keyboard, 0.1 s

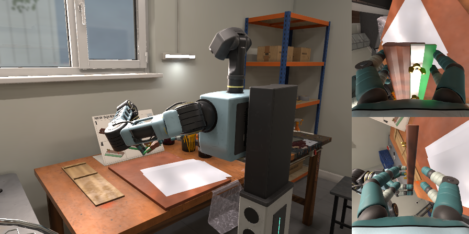R -32 352 1264, -82 56 -9, 56 82 -8, 43, tips 19 -30 131, 19 30 131, -19 30 131, -19 -31 131. L -116 397 1190, 57 82 -9, -81 57 12, 87, tips 18 51 131, 19 -52 132, -19 -52 132, -19 51 132. Base. Camera 574, 0 21 98, 100 0 0

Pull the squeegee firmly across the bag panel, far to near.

R> a2 s1 L> a2 s1 x15 B 0 -5 0.2
